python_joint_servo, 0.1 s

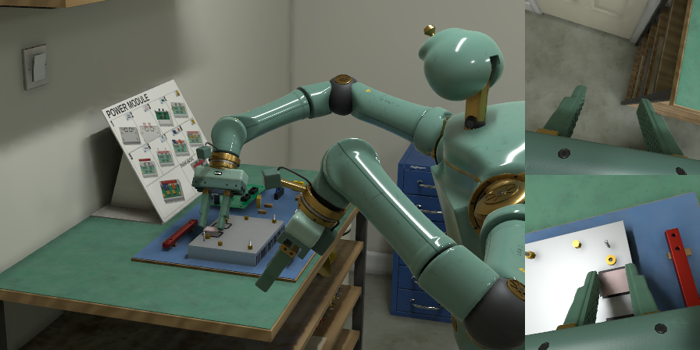R joints -54 137 58 79 -59 62 -74, 653 -206 63, 15 55 -82, 96 -27 -1, 31. L joints 79 76 -31 126 -132 111 -4, 515 346 184, 53 -11 -84, -21 -98 0, 60. Torso joints 162. Camera 491 1568 702, 3 -96 -29, -100 -3 1
right.servo_j([-0.934, 2.389, 1.018, 1.387, -1.033, 1.075, -1.296])
right.gripper.move(0.031)
left.servo_j([1.374, 1.332, -0.548, 2.195, -2.305, 1.931, -0.070])
left.gripper.move(0.060)
torso.move(0.162)

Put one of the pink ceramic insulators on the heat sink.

right.servo_j([-0.934, 2.387, 1.017, 1.392, -1.034, 1.070, -1.293])
right.gripper.move(0.021)
